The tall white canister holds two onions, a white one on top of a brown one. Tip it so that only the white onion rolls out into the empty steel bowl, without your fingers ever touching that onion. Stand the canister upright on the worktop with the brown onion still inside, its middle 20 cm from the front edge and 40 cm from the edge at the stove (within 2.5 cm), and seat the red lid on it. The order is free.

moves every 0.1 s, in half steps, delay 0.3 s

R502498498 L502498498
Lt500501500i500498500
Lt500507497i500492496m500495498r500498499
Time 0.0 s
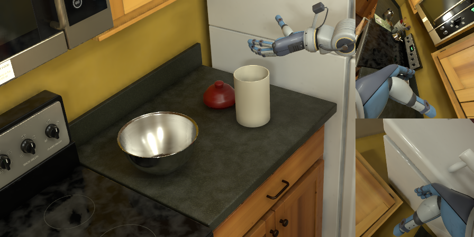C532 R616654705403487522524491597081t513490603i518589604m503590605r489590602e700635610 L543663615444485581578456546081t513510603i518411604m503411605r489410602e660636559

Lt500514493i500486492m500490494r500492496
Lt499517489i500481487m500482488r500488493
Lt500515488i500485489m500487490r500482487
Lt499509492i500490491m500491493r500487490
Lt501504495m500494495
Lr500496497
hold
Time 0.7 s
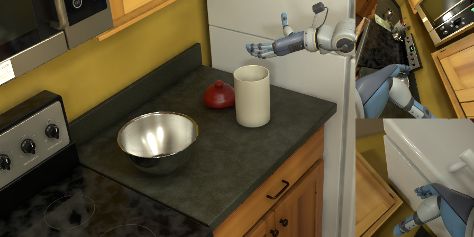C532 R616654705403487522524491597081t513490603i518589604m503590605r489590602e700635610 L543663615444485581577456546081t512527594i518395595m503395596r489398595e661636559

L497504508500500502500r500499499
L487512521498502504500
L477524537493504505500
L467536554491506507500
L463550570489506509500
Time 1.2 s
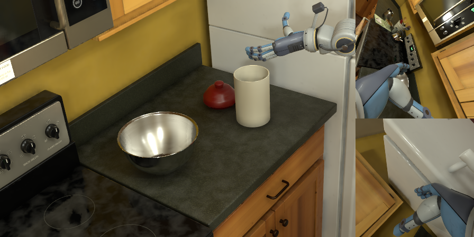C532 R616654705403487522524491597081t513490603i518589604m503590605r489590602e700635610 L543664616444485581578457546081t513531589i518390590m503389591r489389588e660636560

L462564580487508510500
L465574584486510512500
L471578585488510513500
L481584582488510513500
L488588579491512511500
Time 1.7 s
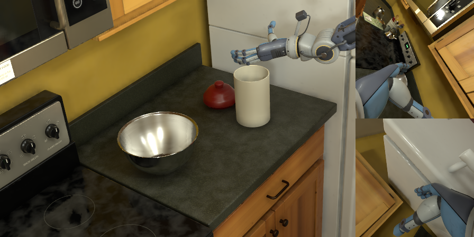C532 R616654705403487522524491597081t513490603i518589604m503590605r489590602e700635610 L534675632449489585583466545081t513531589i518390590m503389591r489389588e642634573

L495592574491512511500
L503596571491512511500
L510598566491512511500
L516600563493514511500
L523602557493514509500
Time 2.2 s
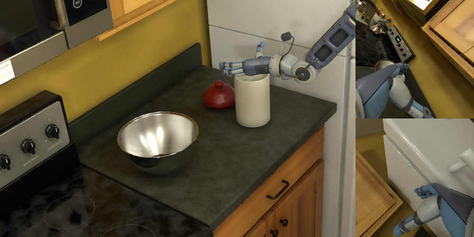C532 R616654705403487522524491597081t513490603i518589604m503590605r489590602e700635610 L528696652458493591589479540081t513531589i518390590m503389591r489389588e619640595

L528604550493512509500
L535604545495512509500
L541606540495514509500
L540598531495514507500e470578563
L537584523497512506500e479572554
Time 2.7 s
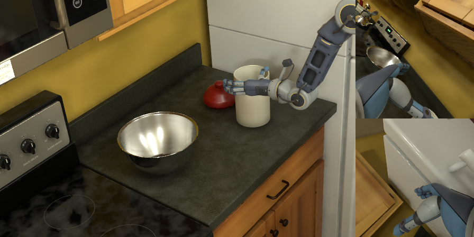C532 R616654705403487522524491597081t513490603i518589604m503590605r489590602e700635610 L533727671471498596595492529081t513531589i518390590m503389591r489389588e602657615

L532564514498508504500
L525544507499506504500
L516524504
hold
hold
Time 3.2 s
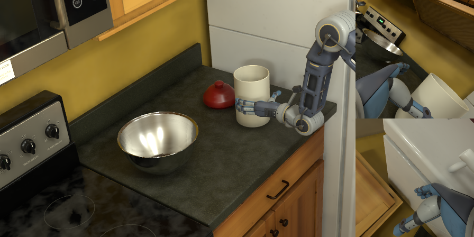C532 R616654705403487522524491597081t513490603i518589604m503590605r489590602e700636610 L543751679481500598598499519081t513531589i518390590m503389591r489389588e595676630

L500498498
hold
hold
L502496496
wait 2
L500500502
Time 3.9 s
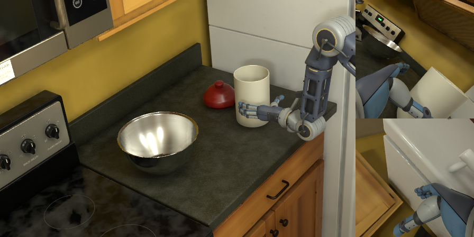C532 R616654705403487522524491597081t513490603i518589604m503590605r489590602e700636610 L544755680483500599599500517081t513531589i518390590m503389591r489389588e594679632

L500506518
L501512538
L499516558
L495516570
L494510562
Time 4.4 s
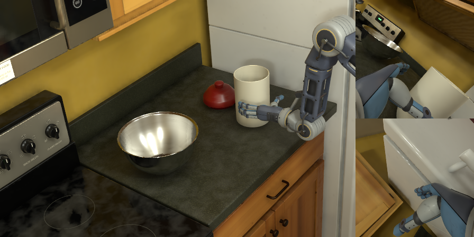C532 R616654705403487522524491597081t513490603i518589604m503590605r489590602e700636610 L544755680483500598598500517081t513531589i518390590m503389591r489389588e594680632

L496504546
L496500530
L498500518498500500500
L499498510
L499496508
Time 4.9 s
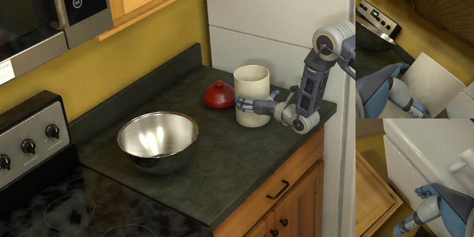C532 R616654705403487522524491597081t513490603i518589604m503590605r489590602e700636610 L543759697483499599599500517081t513531589i518390590m503389591r489389588e595686637

hold
L502498500
Lt499500500i500501500
hold
hold
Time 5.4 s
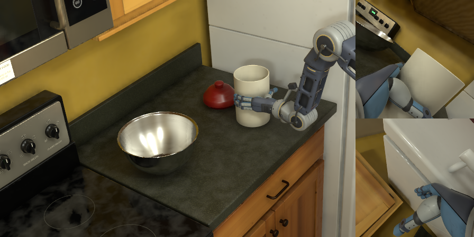C532 R616654705403487522524491597081t513490603i518589604m503590605r489590602e700636610 L542759700483500599599500517081t513531589i518389590m503389591r489389588e596686638

hold
Lt491493507
Lt492485511
Lt491477512
Lt490469509
Lt493467507
Lt496471505
Lt498478504i500504503m500504502
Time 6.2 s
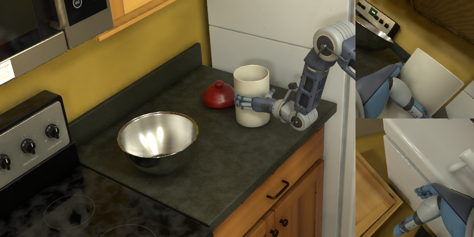C532 R616654705403487522524491597081t513490603i518589604m503590605r489590602e700636610 L542759701483500599599500517081t506524596i518390589m503389590r489389588e596686638

Lt498481504i500507505m500506504r501504503
Lm500507504r500505504
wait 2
Lt499491503i500503503m500503502r500502502
Lt500499500i500499500m500499500r500500499
Lt500501499i499500500m500499500r500500499
Li500501500m500501500r500501500
L498500500m500501500r500500501
L496498503
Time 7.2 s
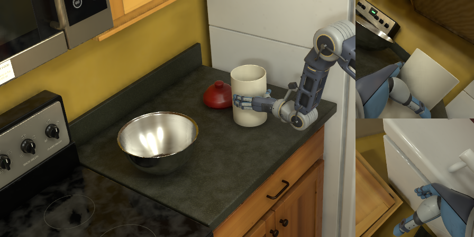C532 R616654705403487522524491597081t513490603i518589604m503590605r489590602e700636610 L542759701483500599599500517081t503510601i518385585m503384588r489386586e596686638

L495498505
L495498507t498497501i500501501
L497498506t498496501m500501501r500501500
L497498506
Lt498495502i499501502
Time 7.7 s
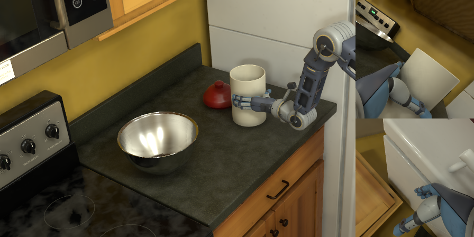C532 R616654705403487522524491597081t513490603i518589604m503590605r489590602e700636610 L541759701483500598598500517081t504513599i518385585m503384588r489385585e595686638

hold
Lt498494502r500501501
Li500502502m499502501
Lt495503499
Lt493502499
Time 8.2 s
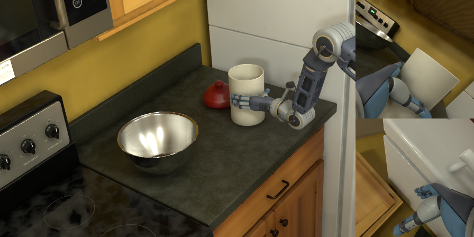C532 R616654705403487522524491597081t513490603i518589604m503590605r489590602e700636610 L541759702483500598598500517081t503512600i518384585m503384588r489386585e595687638

Lt494502500
Lt496501500m500501501
Li499502501
hold
Li500501501
Li500501501
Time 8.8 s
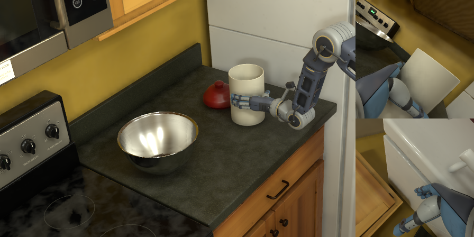C532 R616654705403487522524491597081t513490603i518589604m503590605r489590602e700636610 L540759702483500598598500517081t496514599i518386586m503385588r489386586e595687638

hold
hold
Lt516496504
Lt516496505
Lt515496504
Lt511498501
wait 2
Lt504499500
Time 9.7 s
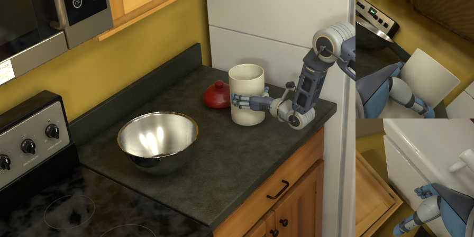C532 R616654705403487522524491597081t513490603i518589604m503590605r489590602e700636610 L540759702483500598598500517081t511510603i518386586m503385589r489386586e595687638

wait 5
L502496500
hold
hold
hold
Lt504491502
Lt506491502
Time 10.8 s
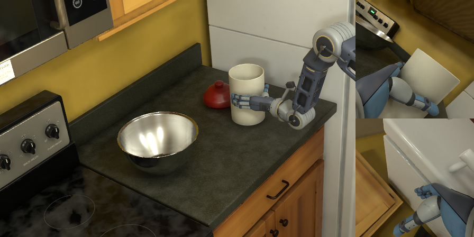C532 R616654705403487522524491597081t513490603i518589604m503590605r489590602e700636610 L541759703483500598598500517081t519511603i518386586m503385589r489386586e595687638

Lt507492501
Lt505495501i500502502m500502501
hold
Lt501496501
Lm501502501
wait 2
Lt498503500i502505505m500504506r498504506
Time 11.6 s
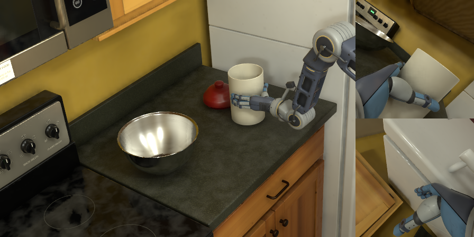C532 R616654705403487522524491597081t513490603i518589604m503590605r489590602e700636610 L541759703483500599599500517081t524508603i518385586m503385588r489386585e595687638

Lt501503500r499509508
Lt503502500r499514509
Lt503500501i501501502m500503504r498514508
Lt497501500i501501502m500501502r497515507
Lt489500500r496515507
Lt485500499r496515506
Lt486499500r497515505
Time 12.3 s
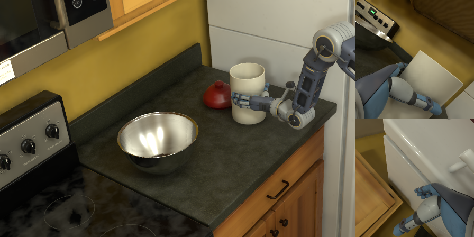C532 R616654705403487522524491597081t513490603i518589604m503590605r489590602e700636610 L540759703483500598598500517081t524513602i520390591m503388594r488394593e595687638

Lr499515505
hold
hold
Lt499498501r502505502
Lt501499500r500499499
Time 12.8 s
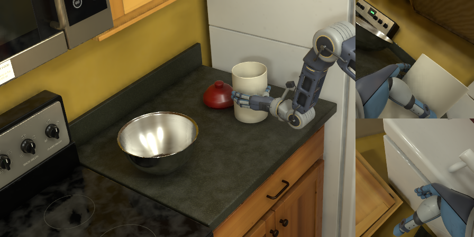C532 R616654705403487522524491597081t513490603i518589604m503590605r489590602e700636610 L540758703483500598598501517081t511517600i520391592m503389596r485403597e595687638

Lt501502499i500498498m500498498r499497498
Lt500504498i500496496m500496496r499498498
Lt500508495i499494493m500496494r500492495
Lt500512490i498498497m500498495r503487491
Lt502510490i498501500m500501498
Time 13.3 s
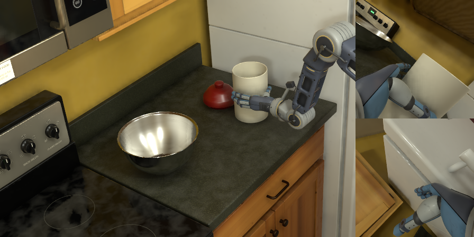C532 R616654705403487522524491597081t513490603i518589604m503590605r489590602e700636610 L541759703483500598598500517081t510519600i520390592m503389595r486403597e595687638

Lt500505494i498503502m500503500r503493495
Lt500501497i499503502m500503501
L502502502t501500499
L505508507r501500500
L507506507t502500500m500501500
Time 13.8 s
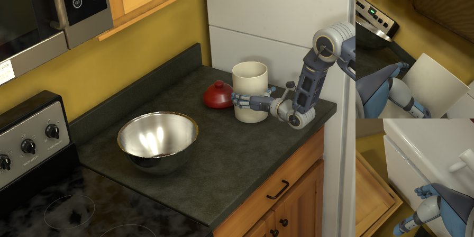C532 R616654705403487522524491597081t513490603i518589604m503590605r489590602e700636610 L541759703483500599599500517081t511531589i518388588m503387590r488389588e595687638

hold
hold
L502502502
L503506508
L502506512
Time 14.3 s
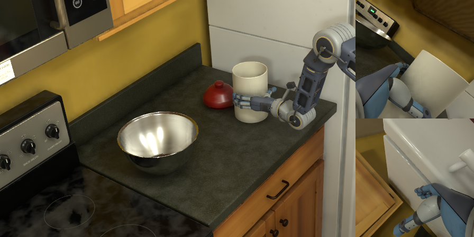C532 R616654705403487522524491597081t513490603i518589604m503590605r489590602e700636610 L541760704483500599599500517081t513531589i518389589m503389591r489389588e596688639

L502502512
L501500510
L501500508
hold
L501498504
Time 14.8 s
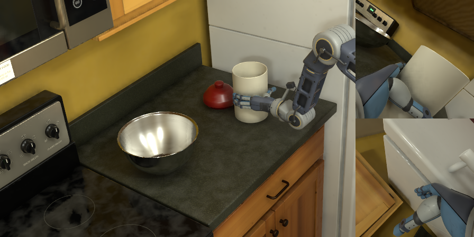C532 R616654705403487522524491597081t513490603i518589604m503590605r489590602e700636610 L541761707483500599599500517081t513531589i518389589m503389590r489389588e596690640

hold
hold
Li500501501
Lm500500501
Lt494497504i502505505m500504506r498505506
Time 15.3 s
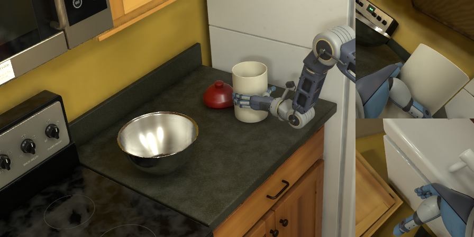C532 R616654705403487522524491597081t513490603i518589604m503590605r489590602e700636610 L541762708483500598598500517081t513531589i518389589m503389590r489389588e596691641

Lt491492507i501505505m500505506r499505506
Li502505505m500509506r500512507
Lt495494504i501505505m500512506r501514507
Li502505504m500514505r500515507
Li501506505m500515505r500515506
Li501509506m500515505r500515506
Li500507505m500515504r501515506
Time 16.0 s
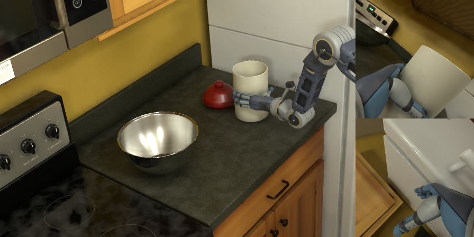C532 R616654705403487522524491597081t513490603i518589604m503590605r489590602e700636610 L541762708483500598598500517081t507526594i519392594m503394597r488396594e596691641

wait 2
Lm500511504r501514504
Li500505503
Lr501514504
Lt490498499
Lt488495501
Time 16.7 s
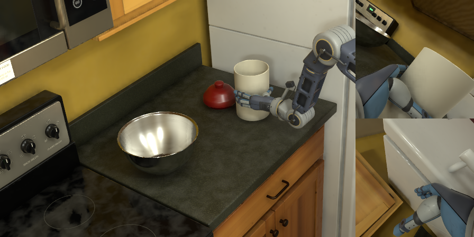C532 R616654705403487522524491597081t513490603i518589604m503590605r489590602e700636610 L541761708483500598598500517081t507524596i520397597m503401600r488402598e596691641

hold
Lt490495501i500503502
Lt494495501i500504502
hold
Lt496495502
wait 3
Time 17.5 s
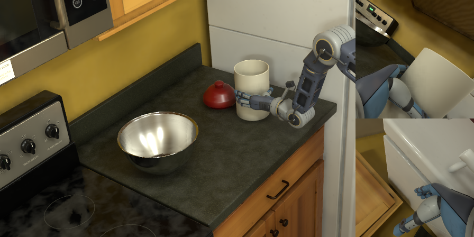C532 R616654705403487522524491597081t513490603i518589604m503590605r489590602e700636610 L541761708483500598598500517081t504524596i520398598m503401601r488403598e596691641

Lt494497501i498507504m500514504
Lt494491504i498510505r501514504
hold
hold
Lt495490504m500513502
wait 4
L498496500501500496500
L492494499501500490500
L486490498502500484500
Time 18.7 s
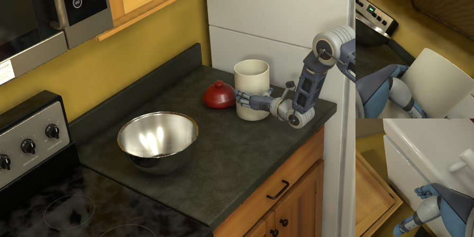C532 R616654705403487522524491597081t513490603i518589604m503590605r489590602e700636610 L541761708483500598598500517081t504524596i519400599m503403602r488404599e596691641

L478488495505498478500
L473488493508498471500
L469488488508498467500
L468490486510498465500
L468492486512498465500
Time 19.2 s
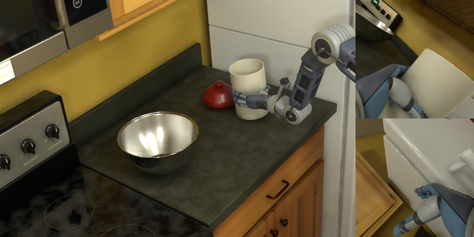C532 R616654705403487522524491597081t513490603i518589604m503590605r489590602e700636610 L538760708482500598597487518081t502524595i519401600m503403602r488404599e594688638

L466496484514498466500
L468498482514498468500
L470500480516498468500
L470502480518498468500
L470506480518498468500
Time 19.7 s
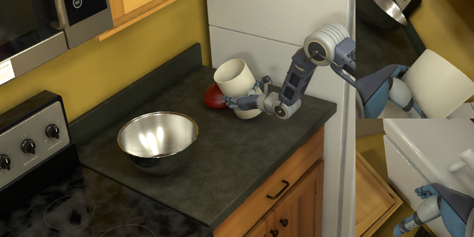C532 R616654705403487522524491597081t513490603i518589604m503590605r489590602e700636610 L528758705479494598588455516081t502524595i519401600m503403602r488404599e587683629

L472508480518498468500e468510464
L472510480518498470500e468514464
L472512480518498470500e465518461
L474516481518498468500
L476516483518500470500
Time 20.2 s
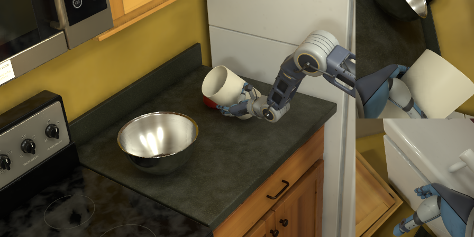C532 R616654705403487522524491597081t513490603i518589604m503590605r489590602e700636609 L520760700474485595570429508081t501524595i519402600m502403602r488404599e578685618

L480516483515500474500
L486514486515498478500
L489510491510498483500
L493506493507500489500
hold
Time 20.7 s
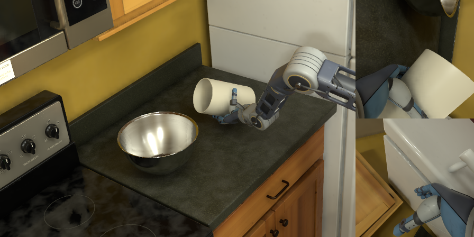C532 R616654705403487522524491597081t513490603i518589604m503590605r489590602e700635610 L514764695469478592550414497081t502524595i519401600m502403602r488404599e569691607

L500498498
hold
L502498500500500500500
L502496498
L502488498505500495500
L502480500511502489500
L500470500518502484500
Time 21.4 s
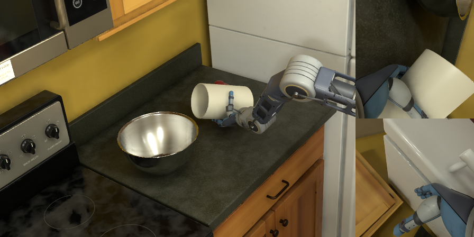C532 R616654705403487522524491597081t513490603i518589604m503590605r489590602e700635610 L512766694466476591542410491081t502524595i519401600m502403602r488404599e566694603

L500458498520502482500
L499436496520498482500e490490452
L495414491516492486500e498474453
L486402482509484491500e514448470
L477404473504478497500e530430490
